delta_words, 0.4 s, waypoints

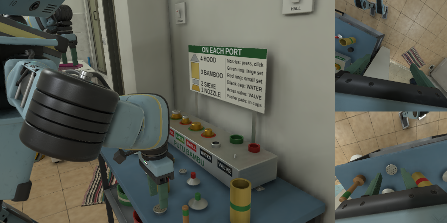R -52 417 584, 0 100 -1, -46 1 89, 53. L -450 117 1199, 0 100 1, -66 -1 75, 110. Base. Camera 463, -2 30 95, 100 7 0

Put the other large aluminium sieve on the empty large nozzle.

R right 1 down 32 away 2 tipaway 0 L right 0 B500500500
